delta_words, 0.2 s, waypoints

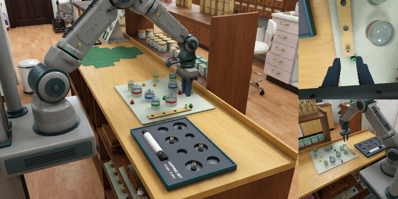R 152 550 1194, 0 100 0, -37 0 93, 28. Base. Camera 649, -1 44 90, 100 2 0

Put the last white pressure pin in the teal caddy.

R down 20 tipaway 0 B500500500
